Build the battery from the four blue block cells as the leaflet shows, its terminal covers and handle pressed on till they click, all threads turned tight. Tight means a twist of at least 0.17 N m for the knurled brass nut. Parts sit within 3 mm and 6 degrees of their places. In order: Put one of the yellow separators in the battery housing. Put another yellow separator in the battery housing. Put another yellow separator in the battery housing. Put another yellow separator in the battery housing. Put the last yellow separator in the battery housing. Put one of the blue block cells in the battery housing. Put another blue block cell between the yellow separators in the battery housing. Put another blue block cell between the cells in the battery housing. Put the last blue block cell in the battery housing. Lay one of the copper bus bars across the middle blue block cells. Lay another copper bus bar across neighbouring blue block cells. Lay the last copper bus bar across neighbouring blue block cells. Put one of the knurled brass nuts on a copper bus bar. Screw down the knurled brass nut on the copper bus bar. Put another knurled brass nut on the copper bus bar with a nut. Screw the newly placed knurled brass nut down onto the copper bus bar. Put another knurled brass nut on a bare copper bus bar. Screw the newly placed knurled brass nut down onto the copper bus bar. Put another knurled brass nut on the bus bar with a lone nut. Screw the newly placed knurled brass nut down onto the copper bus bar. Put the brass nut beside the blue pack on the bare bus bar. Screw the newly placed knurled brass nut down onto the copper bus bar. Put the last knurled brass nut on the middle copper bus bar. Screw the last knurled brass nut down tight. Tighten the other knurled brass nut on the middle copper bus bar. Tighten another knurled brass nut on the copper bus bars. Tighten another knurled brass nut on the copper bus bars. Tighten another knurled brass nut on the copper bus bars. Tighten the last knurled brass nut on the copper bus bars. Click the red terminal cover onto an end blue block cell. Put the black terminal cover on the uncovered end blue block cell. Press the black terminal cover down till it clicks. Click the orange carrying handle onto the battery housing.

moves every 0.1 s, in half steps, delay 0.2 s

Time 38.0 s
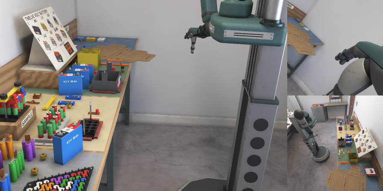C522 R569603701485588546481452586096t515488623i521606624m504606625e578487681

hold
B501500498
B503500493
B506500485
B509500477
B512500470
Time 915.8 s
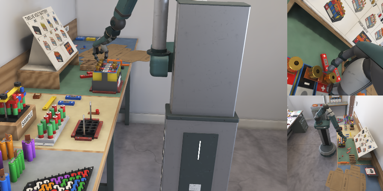C522 R450621673509598516411500546010t505530624i527564626m507545567e511497620

Rt513516497i493484495
Rt514510498i494489496
Rt513511498
Rt513512497i494489495
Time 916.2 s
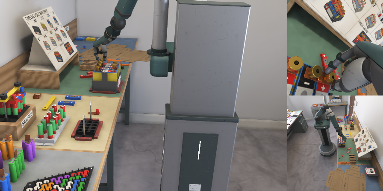C522 R450621673509598516411500546000t504537625i527556626m507545569e511497620

Rt511513496m500500501
Rt511514494i495488494
Rt511515494i496488495
Rt511516494i496488495
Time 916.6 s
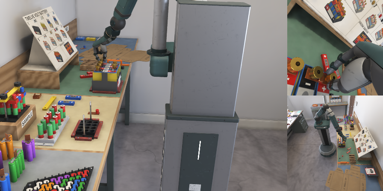C522 R450621673509598516411501546002t508534625i524557626m507545569e511497620

R502496507501500501500
Rt505515494
Rt501496500i497506501
Rt502493500i497509501
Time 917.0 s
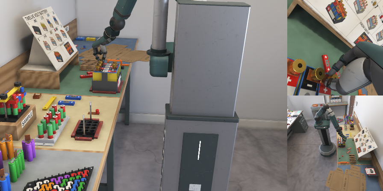C522 R449621672509598517411501545001t515535624i518557625m507545570e511497620

Rt501493500i497509501
Rt496496500i502504500
Rt490500500i509500500
Rt486504500i513496500
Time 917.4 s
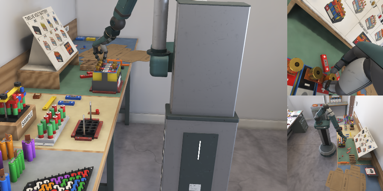C522 R450621673509598517411500545011t517529624i515565626m507545570e511497620

Rt487506500i511494500
R500500500t495508500i504492499
Rt505512499i497488497
Rt512516497i493484495
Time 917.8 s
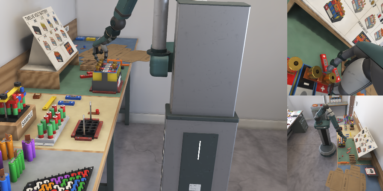C522 R450621673509598517411500546008t503531624i528563626m507545570e512497620

R501500501t515512498i494489496
hold
Ri495490496
Rt511513496i495490496
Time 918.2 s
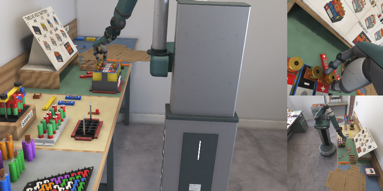C522 R450621673509598517411500546000t504535624i526556625m507545570e511497620

Rt511514495i495489495
Rt511515494
Rt510517493i496488495
Rt511517493
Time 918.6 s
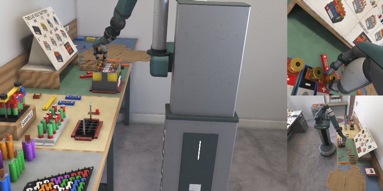C522 R449621672509598517411500545003t510533625i522557625m507545570e511497620

hold
Rt501497500i496506501
R506498511t502495500i497509501
Rt502493500i497510501
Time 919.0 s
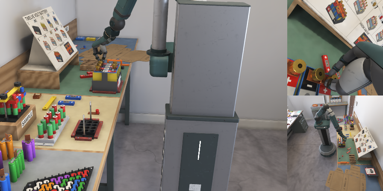C522 R449621672509598517411500545001t515534624i518557625m507545570e511497620

Rt498495500i500505500
Rt491498500i506501500
Rt487503500i512497500
R499498499t486506500i513494500
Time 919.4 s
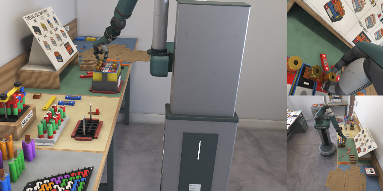C522 R450621674509598517411500546013t517528624i515566626m507545570e511497621

Rt492508500i508493499
Rt501511499i499490498
Rt510515498i494486496
R501500501t513516497i493484495
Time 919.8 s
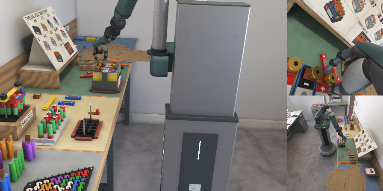C522 R449621673509598517411500546006t502533624i529561626m507545570e511497620

Rt514511499i495490497
Rt513511498
Rt513512497i495490496
hold
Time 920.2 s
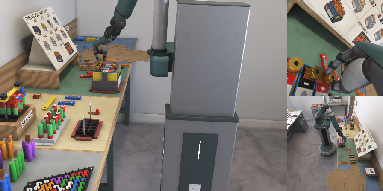C522 R450621673509598517411500546000t505535625i526556625m507545570e511497620

Rt510514495i495490495
Rt510515495
R502500504
Rt510516495
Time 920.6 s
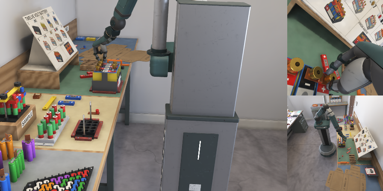C522 R449621673509598517411500545002t509533625i524556625m507545570e511497620

Ri498489496
Rt501498499i498506501
Rt499495499i499509501
Ri501509501
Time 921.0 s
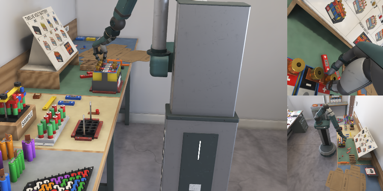C522 R449621672509598517411500545003t511533625i521557625m507545570e511497620

Rt493498500i504503500
Rt492502500i507498500
Rt491505500i509495500
Rt493506500i506494500
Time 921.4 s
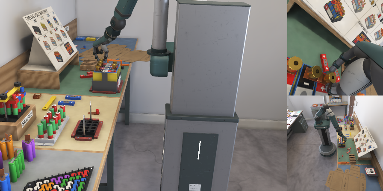C522 R450621673509598517411500546012t510529624i521566626m507545570e511497620

R500500500t500508500i501493499
Rt508512499i495488497
R500500500t512515497i492485495
Rt514511498i494489496
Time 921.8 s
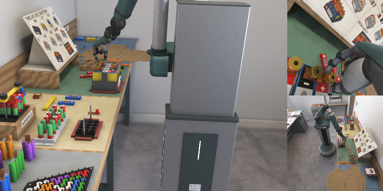C522 R450621673509598517411500546002t501535624i529559626m507545570e511497620

Ri495490496
Rt514511498i496490496
hold
Ri497491496
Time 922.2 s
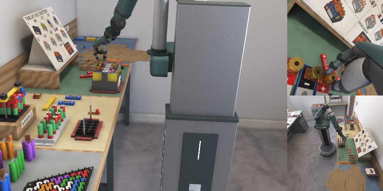C522 R450621673509598517411500545001t505535625i525556625m507545570e511497620

hold
Rt510513496
Ri497490496
hold
Rt505516495i497488495
Rt500509497i499496498
Rt495500499i503504500
R502498504t494498500i503507501
Rt498497500i501507501
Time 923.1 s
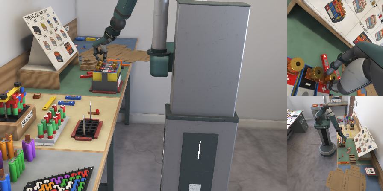C522 R449621673509598517411500545002t509534625i524557625m507545570e511497620

Rt504496500i495506501
Rt509496499i491504500
Rt510497500i491503500
Rt499500500i501500500
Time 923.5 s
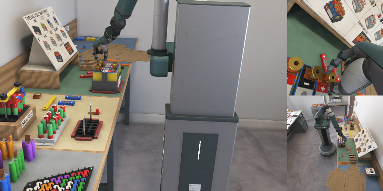C522 R450621673509598517411500545009t506530625i525564626m507545570e511497620

Rt502499500i498500499m500499503
Rt502499500i497500499m500499504
Rt504497500i496502500
R501500501493510504500
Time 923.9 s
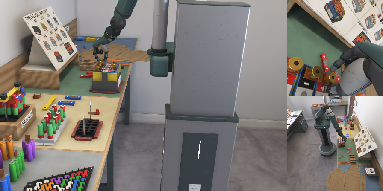C522 R450621673509598517411500546013t512528624i519567626m507545570e511497620

R502500504486522509500
R502500504482530511500
R502500504482530511500
R500498503489520509500
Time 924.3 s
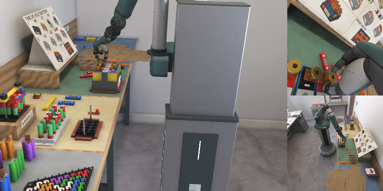C522 R450621673507599512415500552016t515525624i515568626m507544574e512497621

R501498501
hold
hold
Rt500505500i500494500
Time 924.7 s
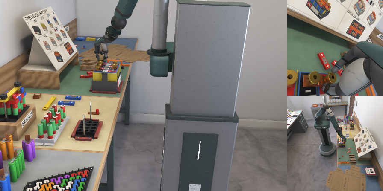C522 R450621673502600503423500564016t515525624i515568626m507544574e512497621

Rt500506500
R500500500i500493500
Rt500504500i500498499
Rt499500500i500496499
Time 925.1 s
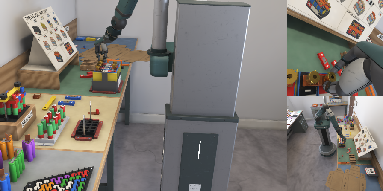C522 R450621674502600503423500564010t516530624i515565626m507544574e512497621

Rt500506498i501491497m500500499
Rt501511497i503485496m500500497
Rt501515495i503481494
Rm500500497
Rm500500497
Rm500500497
Rm500500497
hold
Rm500500497
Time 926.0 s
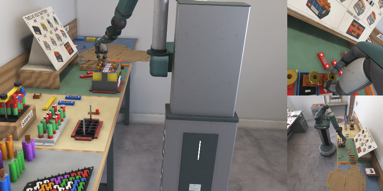C522 R450621674502600503423500564007t516532624i515563626m507544568e512498621

hold
Rm500500497
hold
Rm500501497
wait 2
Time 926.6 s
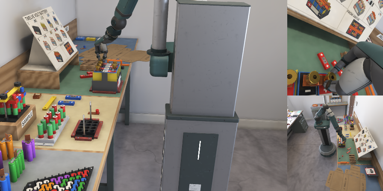C522 R450621674502600503423500564007t516532624i515563626m507545564e512498621

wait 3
Rt501510497i502490497m500500501
Rt500497500i500503500m500500502
Rt499495500i501505500m500500503
Rt494496500i505503500
Rt489500500i510499500m500500502
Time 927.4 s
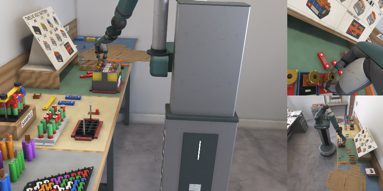C522 R450621674502600503423500564010t516530624i515565626m507545564e512498621

Rt487505500i513495500m500499502
Rt491507500i509493500
Rt499510500i502491499m500500502
Rt507514499i495487497
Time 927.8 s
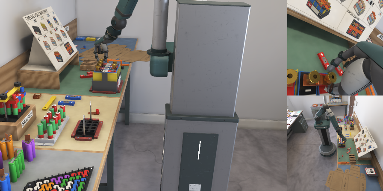C522 R450621673502600503423500564009t504531624i528564626m507545567e512498621

Rt512516497i493484495
Rt513510498i494489496
hold
Rt513511497i494489495
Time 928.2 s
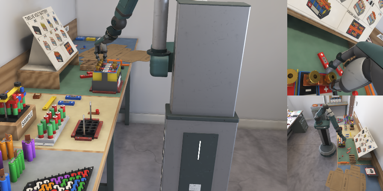C522 R450621673502600503423500564000t505537625i527557626m507545568e512497621

Rt513513496m500500501
Rt513514495i495488495
Rt513515494i495487494
Rt513516494
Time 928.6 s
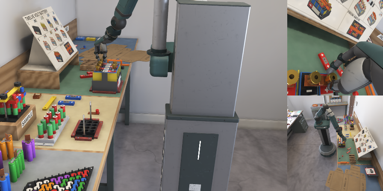C522 R449621673502600503423500564002t507534625i523558626m507545569e512497621

Rt513517494
Ri499485495
Rt509499500i497503500
Rt509496500i497506500
Rt508495500i498506500
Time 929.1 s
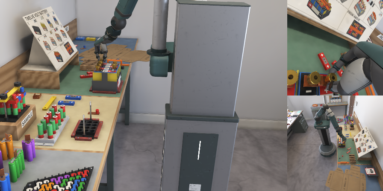C522 R449621673502600503423500564005t509533624i518561626m507545569e512498621

Rt498497500i501503500
Rt491499500i508500500
Rt486504500i513496500
Rt487507500i512494500
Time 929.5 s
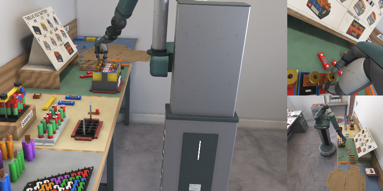C522 R450621673502600503423500564013t517528624i516567626m507545569e512498621

Rt494508499i505492499
Rt504512499i498488498
Rt511515497i493484495
Rt514511498i494488496
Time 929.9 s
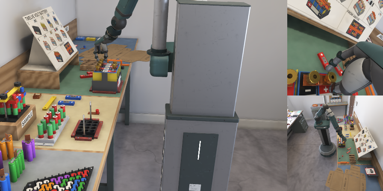C522 R450621674502600503423500564005t502533624i529561626m507545569e512498621

hold
Ri495489496
Rt512512496i494489495
Rt512513495
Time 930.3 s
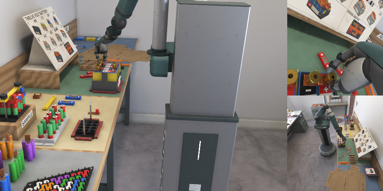C522 R450621673502600503423500564000t506536624i526557625m507545569e512497621

Rt513514494i495488494
Rt513516494i496487494
Ri496486494
Rt512517494i497485495
